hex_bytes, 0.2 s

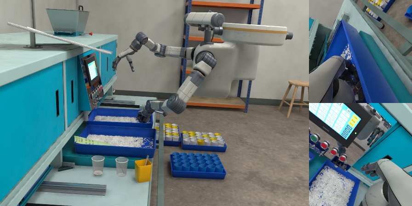R -175 303 1773, 0 100 0, -100 0 3, 96, tips 15 -12 123, 21 106 124, 4 106 125, -13 107 122, -28 104 102. L -50 666 1743, -38 93 -1, 4 1 -100, 10, tips 17 -29 106, 18 -65 107, 6 -43 74, -10 -40 66, -21 -39 59. Camera 665, 2 28 96, 100 -5 0

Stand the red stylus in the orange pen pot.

800800800800800800000800800800800800800800800800800800800800800800800800800800800800E068008008007FD7FA80C800800800800800800800800800
